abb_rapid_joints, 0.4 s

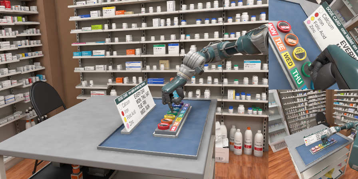R joints 47 73 -59 133 44 -69 57, 447 -213 53, 0 -2 -100, 100 9 0, 0, tips 21 44 80, 17 47 124, 6 44 74, -10 40 66, -22 38 60. Torso joints 705. Base. Camera 701 883 379, -9 -97 -21, -99 10 -5
MoveAbsJ [46.6,73.2,-58.6,132.9,43.7,-68.7,56.6], vmax, fine, tool0;
g_MoveTo 0.0;
Set_thumb [21.3,44.1,80.5];
Set_index [17.3,47.4,124.3];
Set_middle [5.8,43.5,74.1];
Set_ring [-10.0,39.8,66.3];
Set_little [-21.8,38.4,59.5];
Set_torso [705.2];
Set_base [0.0,0.0,0.0];

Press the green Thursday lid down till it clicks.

MoveAbsJ [44.1,72.7,-59.8,131.6,40.4,-66.5,57.4], vmax, fine, tool0;
Set_thumb [21.2,43.9,80.7];
Set_index [17.7,46.5,124.3];
Set_middle [5.8,43.9,74.9];
Set_ring [-10.0,39.8,66.2];
Set_little [-22.1,38.2,59.9];
Set_base [0.1,0.0,0.0];
